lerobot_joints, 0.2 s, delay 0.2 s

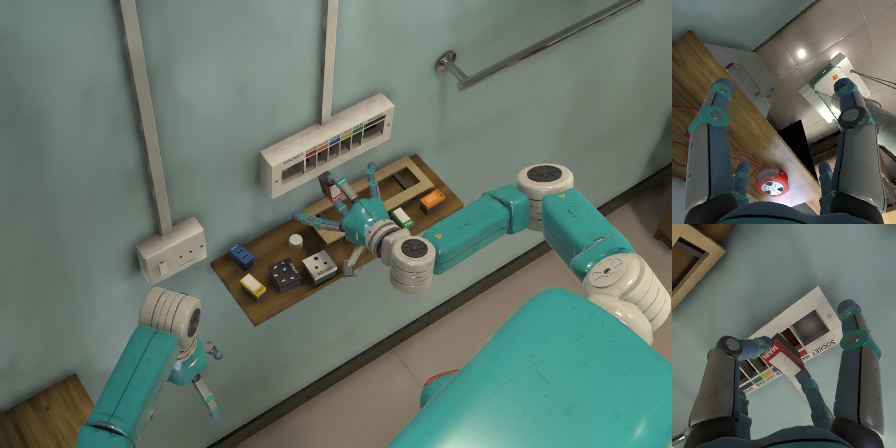R joints 48 45 -60 127 -15 -96 74, 526 -217 198, 96 -21 -20, 22 10 97, 38, tips 0 -26 122, 76 0 122, 0 26 122, -81 0 120. L joints 78 47 -73 95 -92 86 -27, 477 175 109, 0 0 -100, 0 -100 0, 126, tips 0 73 123, 73 0 123, 0 -73 123, -73 0 123. Torso joints 507. Base. Camera -76 517 1431, 37 -45 -81, -73 -68 5
{"right_j1.pos": 47.7, "right_j2.pos": 45.3, "right_j3.pos": -59.9, "right_j4.pos": 126.5, "right_j5.pos": -15.3, "right_j6.pos": -96.4, "right_j7.pos": 74.4, "right_grip.pos": 30, "right_thumb_x.pos": 0.0, "right_thumb_y.pos": -25.8, "right_thumb_z.pos": 122.2, "right_index_x.pos": 75.9, "right_index_y.pos": 0.0, "right_index_z.pos": 121.9, "right_middle_x.pos": 0.0, "right_middle_y.pos": 25.9, "right_middle_z.pos": 122.1, "right_ring_x.pos": -80.6, "right_ring_y.pos": 0.0, "right_ring_z.pos": 120.2, "left_j1.pos": 77.9, "left_j2.pos": 47.0, "left_j3.pos": -73.4, "left_j4.pos": 95.2, "left_j5.pos": -92.4, "left_j6.pos": 85.6, "left_j7.pos": -26.6, "left_grip.pos": 100, "left_thumb_x.pos": 0.0, "left_thumb_y.pos": 72.7, "left_thumb_z.pos": 123.1, "left_index_x.pos": 72.8, "left_index_y.pos": 0.0, "left_index_z.pos": 123.1, "left_middle_x.pos": 0.0, "left_middle_y.pos": -72.8, "left_middle_z.pos": 123.1, "left_ring_x.pos": -72.8, "left_ring_y.pos": 0.0, "left_ring_z.pos": 123.1, "t1.pos": 506.9, "forward.pos": 0.0, "left.pos": 0.0, "turn_left.pos": 0.0}

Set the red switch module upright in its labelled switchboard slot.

{"right_j1.pos": 44.9, "right_j2.pos": 43.7, "right_j3.pos": -62.0, "right_j4.pos": 121.3, "right_j5.pos": -30.1, "right_j6.pos": -91.2, "right_j7.pos": 85.3, "right_grip.pos": 19, "right_thumb_x.pos": 0.0, "right_thumb_y.pos": -1.1, "right_thumb_z.pos": 108.8, "right_index_x.pos": 75.8, "right_index_y.pos": 0.0, "right_index_z.pos": 121.9, "right_middle_x.pos": 0.0, "right_middle_y.pos": -8.9, "right_middle_z.pos": 100.2, "right_ring_x.pos": -84.4, "right_ring_y.pos": 0.0, "right_ring_z.pos": 116.9, "left_j1.pos": 77.9, "left_j2.pos": 47.1, "left_j3.pos": -73.4, "left_j4.pos": 95.2, "left_j5.pos": -92.3, "left_j6.pos": 85.6, "left_j7.pos": -26.6, "left_grip.pos": 100, "left_thumb_x.pos": 0.0, "left_thumb_y.pos": 72.7, "left_thumb_z.pos": 123.1, "left_index_x.pos": 72.8, "left_index_y.pos": 0.0, "left_index_z.pos": 123.1, "left_middle_x.pos": 0.0, "left_middle_y.pos": -72.8, "left_middle_z.pos": 123.1, "left_ring_x.pos": -72.8, "left_ring_y.pos": 0.0, "left_ring_z.pos": 123.1, "t1.pos": 506.4, "forward.pos": 0.0, "left.pos": 0.0, "turn_left.pos": 0.0}
